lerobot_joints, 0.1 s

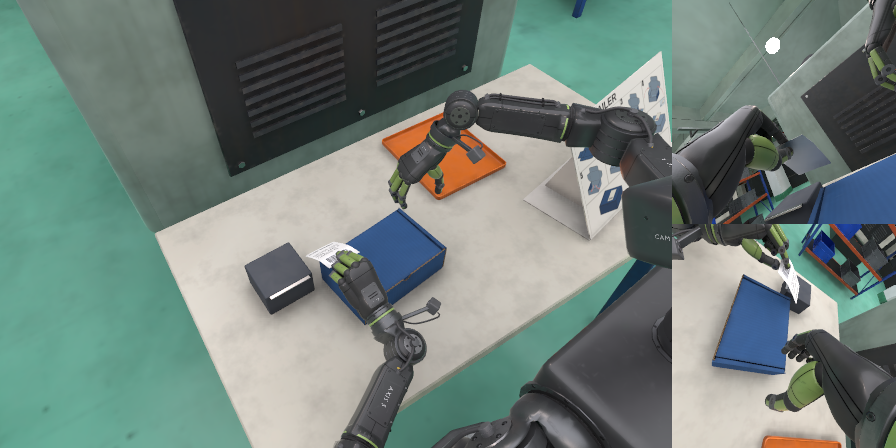R joints 82 34 -82 74 99 -67 -36, 564 -135 162, -4 -13 -99, 31 94 -13, 70, tips 15 4 124, 21 89 125, 4 90 126, -12 90 121, -27 90 109. L joints 27 33 -67 106 -76 -67 103, 533 111 169, 96 1 -29, -29 0 -96, 0, tips 15 -41 124, 16 -53 125, 6 -44 66, -10 -41 59, -21 -40 54. Torso joints 443. Base. Camera 36 421 989, 54 -33 -77, -58 -81 -6
{"right_j1.pos": 82.1, "right_j2.pos": 34.4, "right_j3.pos": -82.1, "right_j4.pos": 73.9, "right_j5.pos": 99.4, "right_j6.pos": -66.8, "right_j7.pos": -36.3, "right_grip.pos": 73, "right_thumb_x.pos": 15.0, "right_thumb_y.pos": 3.8, "right_thumb_z.pos": 124.3, "right_index_x.pos": 20.9, "right_index_y.pos": 89.1, "right_index_z.pos": 125.3, "right_middle_x.pos": 3.9, "right_middle_y.pos": 89.5, "right_middle_z.pos": 125.6, "right_ring_x.pos": -12.3, "right_ring_y.pos": 90.0, "right_ring_z.pos": 121.2, "right_little_x.pos": -27.3, "right_little_y.pos": 90.3, "right_little_z.pos": 108.8, "left_j1.pos": 26.7, "left_j2.pos": 33.5, "left_j3.pos": -66.8, "left_j4.pos": 106.1, "left_j5.pos": -76.4, "left_j6.pos": -66.6, "left_j7.pos": 103.1, "left_grip.pos": 0, "left_thumb_x.pos": 15.1, "left_thumb_y.pos": -41.1, "left_thumb_z.pos": 123.7, "left_index_x.pos": 16.5, "left_index_y.pos": -52.7, "left_index_z.pos": 125.1, "left_middle_x.pos": 6.2, "left_middle_y.pos": -44.4, "left_middle_z.pos": 66.5, "left_ring_x.pos": -10.3, "left_ring_y.pos": -41.0, "left_ring_z.pos": 59.3, "left_little_x.pos": -21.4, "left_little_y.pos": -40.4, "left_little_z.pos": 53.9, "t1.pos": 443.3, "forward.pos": 0.0, "left.pos": 0.0, "turn_left.pos": 0.0}

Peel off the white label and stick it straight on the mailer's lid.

{"right_j1.pos": 82.1, "right_j2.pos": 34.4, "right_j3.pos": -82.1, "right_j4.pos": 74.0, "right_j5.pos": 99.4, "right_j6.pos": -66.8, "right_j7.pos": -36.3, "right_grip.pos": 74, "right_thumb_x.pos": 15.1, "right_thumb_y.pos": 3.9, "right_thumb_z.pos": 124.3, "right_index_x.pos": 21.5, "right_index_y.pos": 89.5, "right_index_z.pos": 125.3, "right_middle_x.pos": 3.9, "right_middle_y.pos": 89.3, "right_middle_z.pos": 125.5, "right_ring_x.pos": -12.3, "right_ring_y.pos": 90.5, "right_ring_z.pos": 122.0, "right_little_x.pos": -27.4, "right_little_y.pos": 91.5, "right_little_z.pos": 108.8, "left_j1.pos": 25.8, "left_j2.pos": 27.0, "left_j3.pos": -68.0, "left_j4.pos": 104.5, "left_j5.pos": -78.2, "left_j6.pos": -68.6, "left_j7.pos": 98.7, "left_grip.pos": 0, "left_thumb_x.pos": 16.0, "left_thumb_y.pos": -45.8, "left_thumb_z.pos": 122.1, "left_index_x.pos": 17.2, "left_index_y.pos": -48.1, "left_index_z.pos": 123.5, "left_middle_x.pos": 6.2, "left_middle_y.pos": -44.5, "left_middle_z.pos": 66.4, "left_ring_x.pos": -10.5, "left_ring_y.pos": -41.3, "left_ring_z.pos": 58.9, "left_little_x.pos": -20.8, "left_little_y.pos": -40.3, "left_little_z.pos": 53.9, "t1.pos": 443.4, "forward.pos": 0.0, "left.pos": 0.1, "turn_left.pos": 0.0}
